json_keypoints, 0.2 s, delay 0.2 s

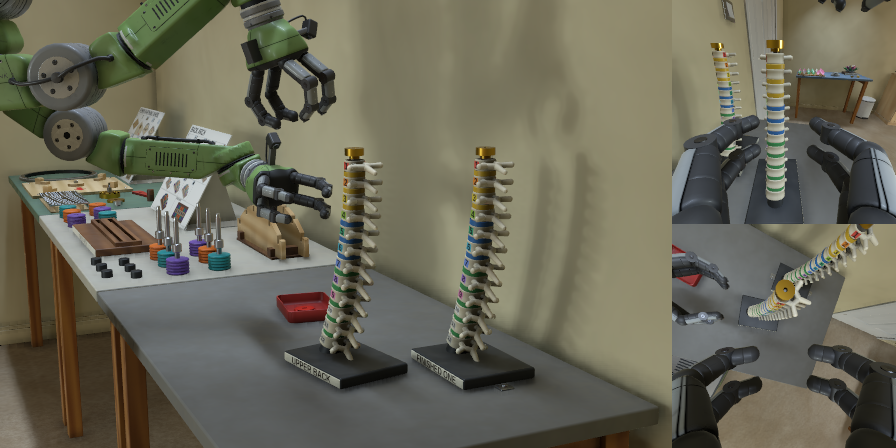R 528 -341 406, 31 -7 -95, 48 -85 22, 47, tips 18 -31 131, 18 32 132, -18 32 131, -18 -32 131. L 566 -196 258, 30 -94 -17, -95 -30 0, 55, tips 18 35 146, 18 -35 146, -18 -35 146, -18 36 146. Base. Camera 213 -1712 520, 25 95 -19, 97 -26 -1
{"right": {"points": [491.1, -332.8, 519.6, 512.2, -312.7, 398.4, 544.5, -369.6, 413.2], "thumb": [18.4, -31.4, 130.8], "index": [18.4, 31.7, 131.5], "middle": [-18.4, 31.8, 130.7], "ring": [-18.4, -31.7, 130.7]}, "left": {"points": [530.8, -83.7, 279.0, 530.6, -207.6, 258.1, 601.8, -185.3, 258.3], "thumb": [18.3, 35.4, 146.1], "index": [18.4, -35.3, 146.3], "middle": [-18.4, -35.1, 146.1], "ring": [-18.4, 35.8, 146.1]}, "base": [0.0, 0.0, 0.000]}

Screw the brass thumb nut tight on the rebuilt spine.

{"right": {"points": [480.9, -334.1, 521.1, 505.4, -315.3, 400.5, 537.5, -371.1, 416.6], "thumb": [17.9, -31.6, 131.3], "index": [18.4, 31.5, 131.0], "middle": [-18.4, 30.8, 130.7], "ring": [-18.4, -30.8, 130.6]}, "left": {"points": [531.9, -83.4, 278.1, 531.4, -207.3, 257.2, 603.0, -184.9, 257.4], "thumb": [18.3, 35.2, 145.9], "index": [18.4, -34.9, 146.4], "middle": [-18.4, -35.3, 146.1], "ring": [-18.4, 35.9, 145.9]}, "base": [0.0, 0.2, 0.000]}
